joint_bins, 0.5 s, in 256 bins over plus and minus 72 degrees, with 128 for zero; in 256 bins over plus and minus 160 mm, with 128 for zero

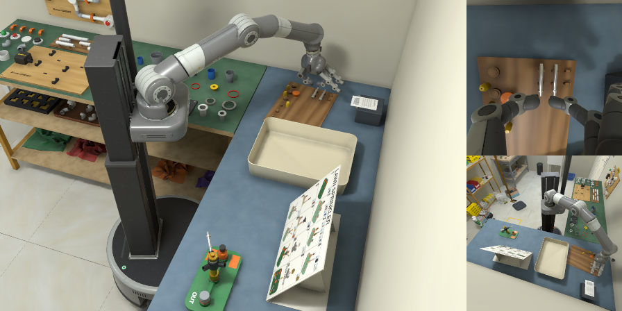R joints -30 68 8 49 -32 63 50, 729 417 85, 18 3 -98, 87 -46 14, 14, tips 0 -20 158, 30 122 160, 0 17 160, -30 125 157. Torso joints 828. Base. Camera 337 -1371 1413, 0 70 -71, 100 -1 0

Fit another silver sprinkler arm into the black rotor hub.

125 142 127 107 126 136 125 23 128 128 128 128 128 128 128 128 128 128 128 128 129 128 128 128
